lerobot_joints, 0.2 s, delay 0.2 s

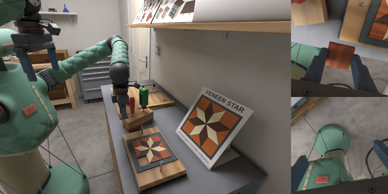R joints 137 55 -86 126 -43 105 -101, 429 -206 410, 0 0 -100, 0 -100 0, 110. L joints 117 20 -103 106 113 -81 102, 661 -91 163, 0 0 -100, 36 -93 0, 40. Torso joints 524. Camera 783 -668 553, -2 89 -45, 100 2 0
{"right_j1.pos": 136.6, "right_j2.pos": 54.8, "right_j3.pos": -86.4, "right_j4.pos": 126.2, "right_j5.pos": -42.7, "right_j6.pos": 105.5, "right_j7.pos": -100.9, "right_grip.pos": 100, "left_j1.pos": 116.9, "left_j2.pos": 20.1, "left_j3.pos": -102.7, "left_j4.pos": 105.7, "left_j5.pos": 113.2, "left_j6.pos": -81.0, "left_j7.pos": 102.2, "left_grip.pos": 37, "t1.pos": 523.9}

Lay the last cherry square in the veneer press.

{"right_j1.pos": 136.6, "right_j2.pos": 54.7, "right_j3.pos": -86.4, "right_j4.pos": 126.3, "right_j5.pos": -42.7, "right_j6.pos": 105.4, "right_j7.pos": -100.8, "right_grip.pos": 100, "left_j1.pos": 113.5, "left_j2.pos": 10.4, "left_j3.pos": -103.3, "left_j4.pos": 93.5, "left_j5.pos": 112.1, "left_j6.pos": -80.3, "left_j7.pos": 99.9, "left_grip.pos": 28, "t1.pos": 524.2}
